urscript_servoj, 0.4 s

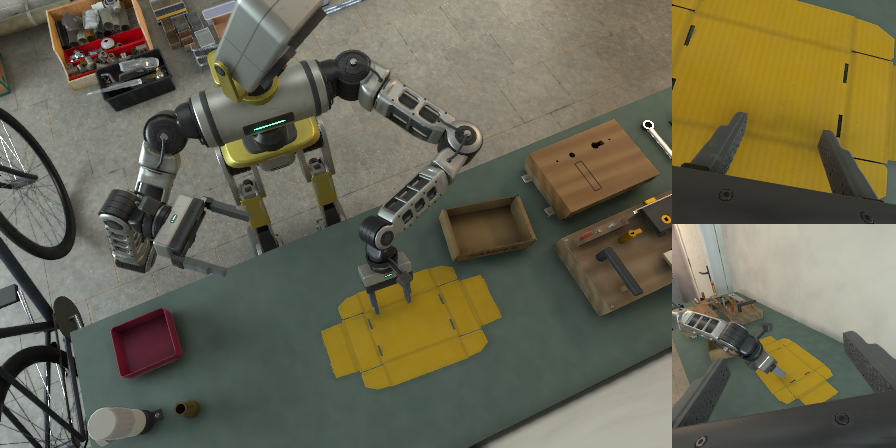R joints 44 35 6 134 -95 79 -5, 395 -139 329, 56 81 -16, 83 -53 19, 110. L joints 80 39 -86 105 -130 77 69, 542 139 33, 56 0 -83, -1 -100 0, 70. Torso joints 358. Base. Camera 740 -31 1081, -38 10 -92, 33 94 -4
servoj([0.7671, 0.6167, 0.1013, 2.3300, -1.6634, 1.3870, -0.0813]) # right
rq_move(0) # right
servoj([1.3939, 0.6815, -1.4989, 1.8372, -2.2635, 1.3370, 1.2064]) # left
rq_move(93) # left
set_torso([0.358])
set_base([0.000, 0.000, 0.0000])

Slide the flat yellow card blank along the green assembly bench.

servoj([0.7677, 0.6170, 0.1020, 2.3289, -1.6627, 1.3875, -0.0814]) # right
servoj([1.3814, 0.9035, -1.5021, 1.8641, -2.2092, 1.2101, 1.0545]) # left
set_base([0.000, 0.000, -0.0002])
